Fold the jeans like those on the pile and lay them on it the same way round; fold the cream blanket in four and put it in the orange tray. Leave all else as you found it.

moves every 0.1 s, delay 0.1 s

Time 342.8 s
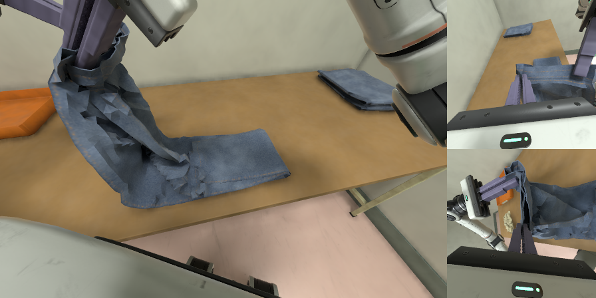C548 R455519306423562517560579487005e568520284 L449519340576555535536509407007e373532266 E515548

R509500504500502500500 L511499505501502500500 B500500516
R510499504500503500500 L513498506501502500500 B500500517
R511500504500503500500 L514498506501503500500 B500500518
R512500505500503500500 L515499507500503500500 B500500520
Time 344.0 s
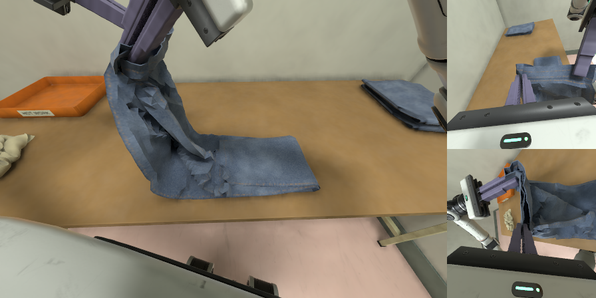C548 R472519313427561529557579478005e581522282 L471520347581555521519509402007e381524281 E515548

R517500504500505500500 L523499505501504500500 B500500524
R517500504499505500500 L522499505501504500500 B500500523
R517500503499504500500 L522499505501504500500 B500500522
R517500503500504500500 L522499504500504500500 B500500522
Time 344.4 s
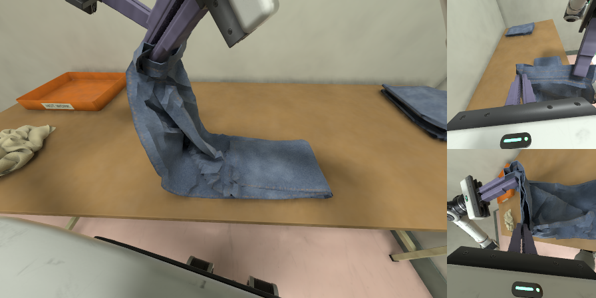C548 R479520315429562534555579473005e587522280 L481519349582555516512510401007e387521287 E515548

R516499502500504500500 L522499503500504500500 B500500521
R515499502500504500500 L520500503500504500500 B500500520
R515499502500504500500 L520500502501504499500e510493508 B500500519
R514499501500504500500 L519499502501503499500e510493508 B500500518
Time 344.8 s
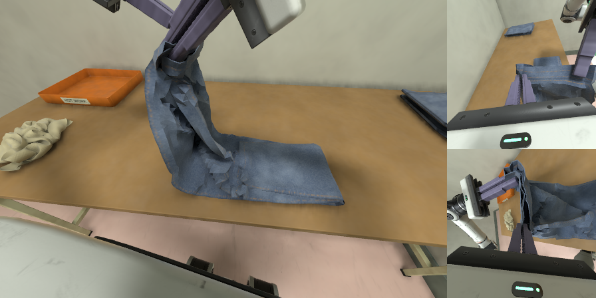C548 R486519316431561539553579470005e592523278 L490520350583555510505509401007e392519293 E515548

R514499501500504500500 L518498502501503500500 B500500516
R513500501500504500500 L517500502500503500500 B500500514
R512500501499503500500 L515500501500503500500 B500500513
R510500500499502500500 L513499501501502500500 B500500511
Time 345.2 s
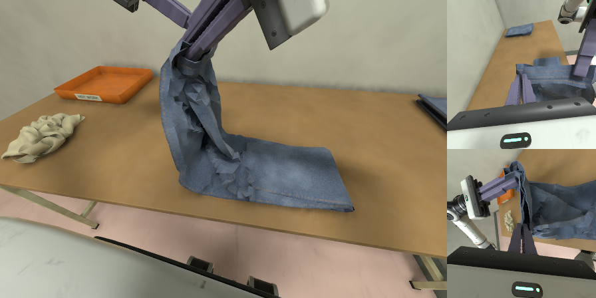C548 R492519316434561543552579467005e596523277 L498519350583555505500509400007e397517297 E515548

R509500500500502500500 L512499501501502500500 B500500509
R508499500500502500500 L511500501500502500500 B500500507
R507499499500502500500 L509500500 B500500506
R505500499 L507499500500501500500
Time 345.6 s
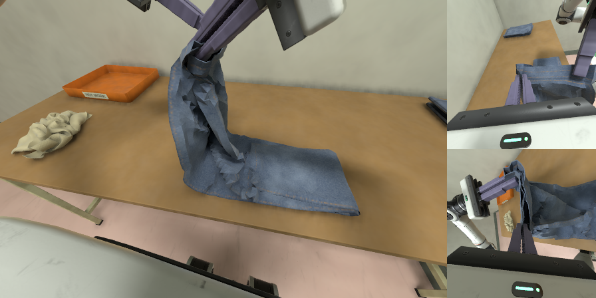C548 R495519317435561545550579465005e598523275 L502520350583555503497509400007e401516299 E515548

R504500499500501500500 L505499500501501500500 B500500501
R504499500 L505500501
hold
L501500501500500500500
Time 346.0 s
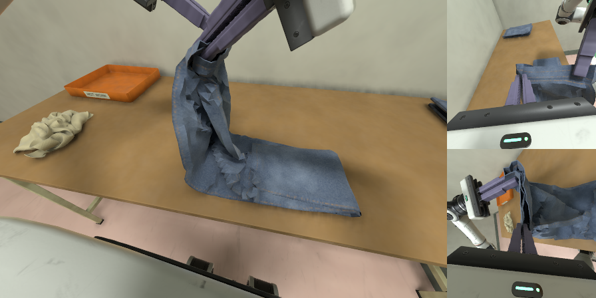C548 R497519317436561546550579465005e599523275 L504519350583555502496510401007e402516300 E515548

R500500499500501500500
L501499500
hold
hold
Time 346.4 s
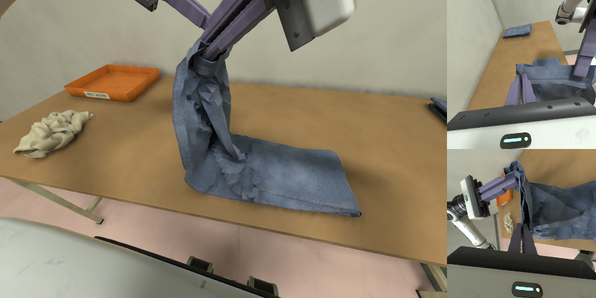C548 R497520317436561547550579464005e599523275 L505519350583555501495509401007e403516301 E515548

L499500501
hold
R500500500 L500500500500500500500
hold
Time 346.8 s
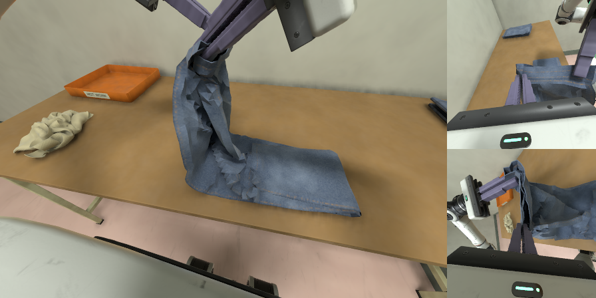C548 R497520317436561547550579464005e599523275 L505519350583555501495509401007e402516301 E515548

hold
hold
R493496500 L492496501
R484492501500499500500 L484492503
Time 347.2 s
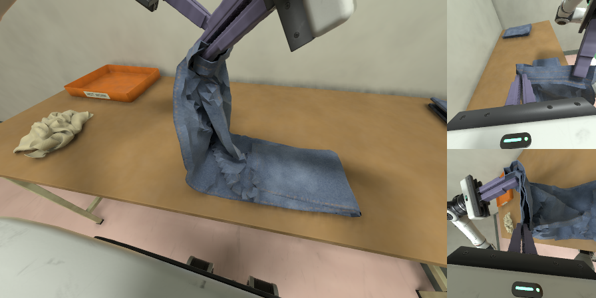C548 R496519317436561546550579464005e598523275 L504519350583556501495509401007e402516301 E515548

R476490503500498500500 L475490504
R471491504500497500500 L471490505
R469493504500497500500 L469492505
R469496504500497500500 L469496505
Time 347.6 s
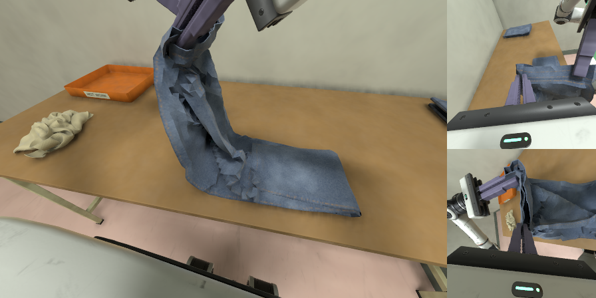C548 R484516319435562544552578466005e588518279 L492515352583555501495509401007e399517298 E515548

R470500504500497500500 L470500506e491502493
R470504505500497501500 L470504507501499500500e489502491
R470509505501497501500 L470509506
R470514504501496501500 L470514506
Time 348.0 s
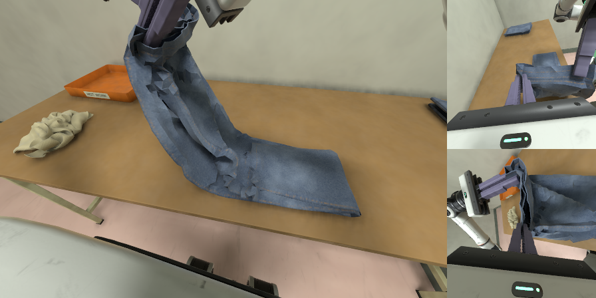C548 R472517321433562541553579468005e578517282 L479517355583555502496510401006e395518295 E515548

R470517505500496500500 L471517506500500500500
R471518505500497500500 L472518506
R472518504500497501500 L472518506
R473518504501497502500 L473518505
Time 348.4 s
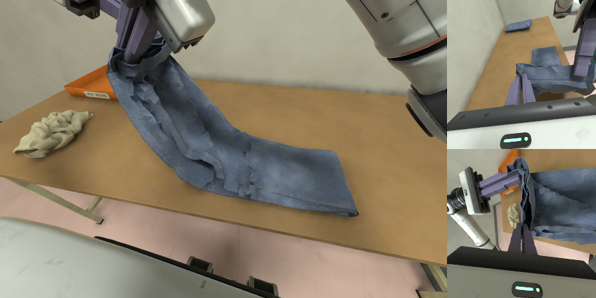C548 R461524323432562538554578470005e571520283 L468524357584555502496509401006e392522293 E515548

R474518504501497502500 L474518505
R475520503501496502500e485510503 L475520505
R477519503501496502500 L478519505
R480518502 L481518504
